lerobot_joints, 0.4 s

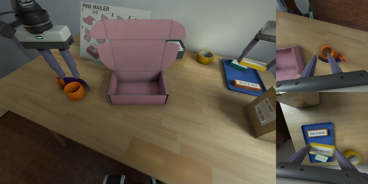R joints 100 55 -90 55 83 -89 34, 584 -533 115, 17 -13 -98, 56 83 -1, 98. L joints 128 45 -123 95 115 -84 41, 476 265 136, 0 0 -100, 0 100 0, 44. Torso joints 211. Base. Head 0 50. Camera 147 0 425, 64 0 -77, 0 -100 0
{"right_j1.pos": 99.7, "right_j2.pos": 54.5, "right_j3.pos": -90.3, "right_j4.pos": 54.8, "right_j5.pos": 83.0, "right_j6.pos": -89.4, "right_j7.pos": 33.6, "right_grip.pos": 77, "left_j1.pos": 127.7, "left_j2.pos": 45.1, "left_j3.pos": -122.8, "left_j4.pos": 95.3, "left_j5.pos": 115.2, "left_j6.pos": -84.0, "left_j7.pos": 41.4, "left_grip.pos": 35, "t1.pos": 210.7, "forward.pos": 0.0, "left.pos": 0.0, "turn_left.pos": 0.0, "pan.pos": 0.1, "tilt.pos": 50.0}

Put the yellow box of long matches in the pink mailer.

{"right_j1.pos": 102.3, "right_j2.pos": 60.3, "right_j3.pos": -91.9, "right_j4.pos": 82.4, "right_j5.pos": 85.9, "right_j6.pos": -91.7, "right_j7.pos": 47.4, "right_grip.pos": 75, "left_j1.pos": 127.9, "left_j2.pos": 45.1, "left_j3.pos": -122.7, "left_j4.pos": 95.2, "left_j5.pos": 115.4, "left_j6.pos": -84.2, "left_j7.pos": 41.3, "left_grip.pos": 35, "t1.pos": 208.9, "forward.pos": 0.0, "left.pos": 0.0, "turn_left.pos": 0.0, "pan.pos": 0.1, "tilt.pos": 50.0}
